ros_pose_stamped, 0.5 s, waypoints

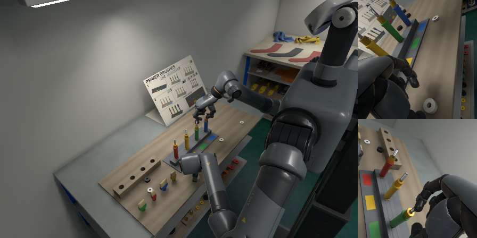R 472 -37 177, 1 0 -100, 78 63 1, 7, tips 17 30 108, 25 64 109, 6 44 75, -13 40 67. L 393 170 37, 0 -2 -100, -56 83 -1, 24, tips 17 -19 107, 26 -74 109, 6 -44 75, -13 -40 67. Camera 38 711 875, 48 -61 -63, -81 -58 -6
right_pose: {position: {x: 0.4718, y: -0.0374, z: 0.1766}, orientation: {x: 0.430, y: 0.903, z: 0.004, w: 0.003}}
right_gripper: {position: 0.0074}
right_thumb: {thumb_x: 0.0168, thumb_y: 0.0299, thumb_z: 0.1081}
right_index: {index_x: 0.0255, index_y: 0.0639, index_z: 0.1094}
right_middle: {middle_x: 0.0056, middle_y: 0.0436, middle_z: 0.0749}
right_ring: {ring_x: -0.0131, ring_y: 0.0401, ring_z: 0.0667}
left_pose: {position: {x: 0.3929, y: 0.1697, z: 0.0373}, orientation: {x: 0.292, y: -0.956, z: 0.008, w: 0.004}}
left_gripper: {position: 0.0236}
left_thumb: {thumb_x: 0.0172, thumb_y: -0.0188, thumb_z: 0.1072}
left_index: {index_x: 0.0264, index_y: -0.0738, index_z: 0.1091}
left_middle: {middle_x: 0.0056, middle_y: -0.0439, middle_z: 0.0749}
left_ring: {ring_x: -0.0131, ring_y: -0.0400, ring_z: 0.0670}

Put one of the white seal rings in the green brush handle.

right_pose: {position: {x: 0.4102, y: -0.0963, z: 0.0813}, orientation: {x: 0.261, y: 0.965, z: -0.001, w: 0.004}}
right_gripper: {position: 0.0240}
right_thumb: {thumb_x: 0.0171, thumb_y: 0.0186, thumb_z: 0.1077}
right_index: {index_x: 0.0258, index_y: 0.0744, index_z: 0.1085}
right_middle: {middle_x: 0.0056, middle_y: 0.0441, middle_z: 0.0754}
right_ring: {ring_x: -0.0134, ring_y: 0.0402, ring_z: 0.0663}
left_pose: {position: {x: 0.3926, y: 0.1692, z: 0.0376}, orientation: {x: 0.292, y: -0.956, z: 0.007, w: 0.003}}
left_gripper: {position: 0.0235}
left_thumb: {thumb_x: 0.0172, thumb_y: -0.0193, thumb_z: 0.1077}
left_index: {index_x: 0.0265, index_y: -0.0741, index_z: 0.1095}
left_middle: {middle_x: 0.0056, middle_y: -0.0439, middle_z: 0.0754}
left_ring: {ring_x: -0.0131, ring_y: -0.0401, ring_z: 0.0663}
